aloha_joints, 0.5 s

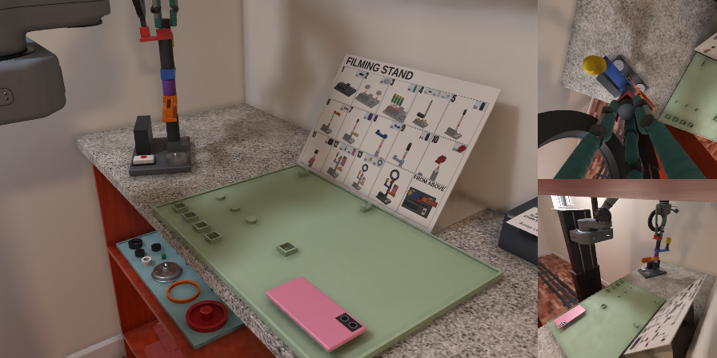R joints -12 -35 30 84 -21 79 139, 487 326 1231, -2 1 -100, 90 -44 -2, 30. Torso joints 980. Camera -2 -810 1386, 52 74 -43, 82 -57 -1
[-0.204, -0.603, 0.524, 1.459, -0.365, 1.372, 2.430, 0.24, 0.980]

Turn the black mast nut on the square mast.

[-0.199, -0.607, 0.524, 1.469, -0.357, 1.357, 2.434, 0.18, 0.980]
